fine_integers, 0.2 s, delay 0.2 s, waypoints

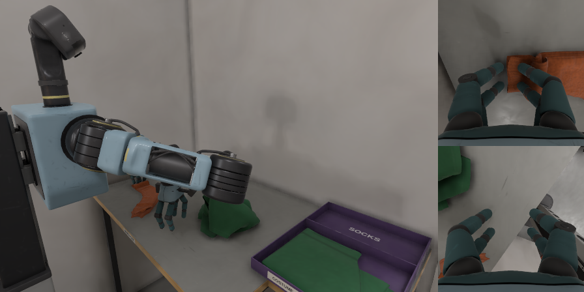R 288 -139 116, 0 0 -100, -91 -42 0, 59, tips 19 -38 131, 19 37 131, -19 37 131, -19 -37 131. L 454 456 18, 0 0 -100, 0 -100 0, 21, tips 18 18 131, 19 -19 131, -19 -19 131, -19 19 131. Base. Camera -105 -785 574, 66 70 -27, 72 -69 -3
28814,-13916,11591,-26423,16899,10,5869,1878,-3755,13105,1857,3734,13119,-1857,3739,13103,-1857,-3744,13110,45380,45578,1800,-31379,64,2,2146,1840,1820,13064,1857,-1946,13128,-1857,-1947,13120,-1857,1908,13077,0,0,0

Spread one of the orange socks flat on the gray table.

28838,-13906,11570,-26429,16901,19,5924,1877,-3740,13106,1857,3677,13123,-1857,3745,13105,-1857,-3713,13113,45396,45762,1857,-31328,71,58,2547,1840,2185,13169,1857,-1984,13137,-1857,-1985,13129,-1857,2025,13119,-7,-28,0
